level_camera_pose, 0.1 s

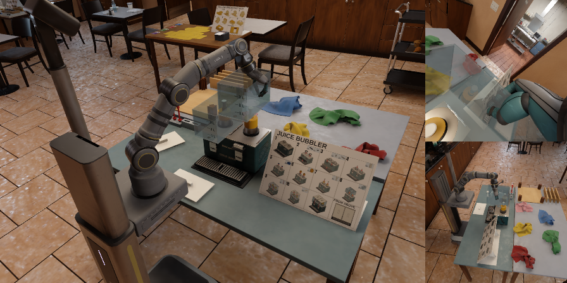R 158 580 1215, -5 98 20, 85 14 -51, 0, tips 13 33 103, 18 42 104, 3 43 105. Base. Camera 1005, -4 55 83, 100 7 0
R540645554495598520585514449000t500500500i500500500m500500500 B500500500

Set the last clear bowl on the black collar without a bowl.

R539648556496598521582515445000t505536475i498475483m501483489
